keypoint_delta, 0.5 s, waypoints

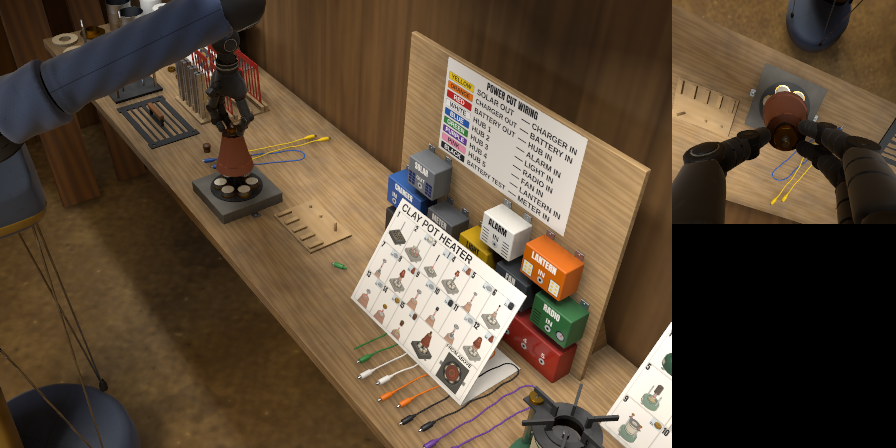R -277 1189 1900, 0 100 0, -80 0 60, 34, tips 0 -29 176, 15 28 178, -15 28 178. Base. Camera 1439, 1 63 78, 100 -1 0

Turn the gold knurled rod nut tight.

R500500501512500552488501447t500500500i500500500m500500500 B500500500
